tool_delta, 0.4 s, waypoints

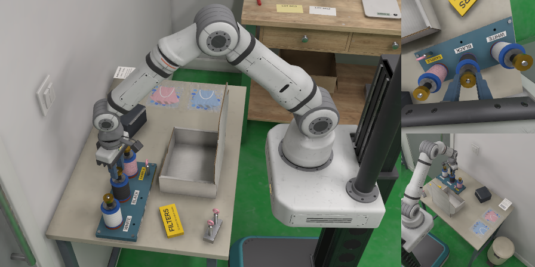R -248 1045 917, 0 100 0, -38 0 -93, 27. Base. Camera 1182, 0 70 72, 100 0 0

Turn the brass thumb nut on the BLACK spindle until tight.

R500500500500500523492
